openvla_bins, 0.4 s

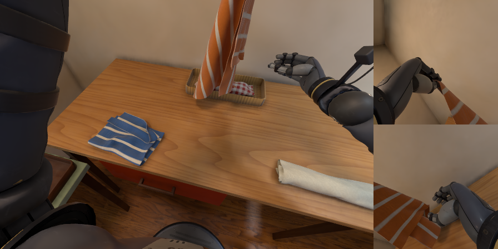R 269 -185 481, -74 -41 54, 66 -59 46, 34, tips 15 22 124, 21 71 125, 4 72 125, -12 72 122, -27 74 109. L 141 -446 253, -21 -19 96, 17 96 23, 0, tips 14 -42 125, 22 -52 126, 3 -50 126, -13 -47 122, -28 -49 109. Base. Head 15 52. Camera 1407, 0 -62 -79

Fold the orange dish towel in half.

130 162 100 128 136 138 123 128 128 128 128 129 128 128 129 128 128 129 128 128 129 128 128 128 128 128 128 128 0 128 128 128 128 128 128 128 128 128 128 128 128 128 128 128 128 128 128 128 128
